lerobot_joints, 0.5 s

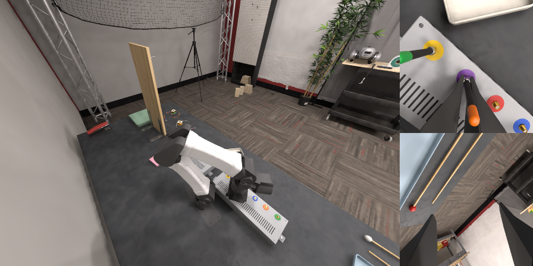R joints -9 -27 125 35 81 30, 363 -298 176, 74 4 -67, 37 81 46, 75. L joints 44 -30 145 62 108 -98, 234 264 61, 24 20 -95, 62 -78 -1, 8. Camera -112 70 656, 44 63 -64, 82 -57 0
{"right_j1.pos": -8.8, "right_j2.pos": -27.2, "right_j3.pos": 125.0, "right_j4.pos": 35.1, "right_j5.pos": 81.1, "right_j6.pos": 30.2, "right_grip.pos": 100, "left_j1.pos": 44.0, "left_j2.pos": -29.7, "left_j3.pos": 145.2, "left_j4.pos": 62.5, "left_j5.pos": 108.2, "left_j6.pos": -97.8, "left_grip.pos": 11}

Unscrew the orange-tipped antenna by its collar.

{"right_j1.pos": -8.8, "right_j2.pos": -27.2, "right_j3.pos": 125.0, "right_j4.pos": 35.1, "right_j5.pos": 81.1, "right_j6.pos": 30.2, "right_grip.pos": 100, "left_j1.pos": 40.9, "left_j2.pos": -10.5, "left_j3.pos": 133.4, "left_j4.pos": 65.7, "left_j5.pos": 106.7, "left_j6.pos": -63.3, "left_grip.pos": 0}
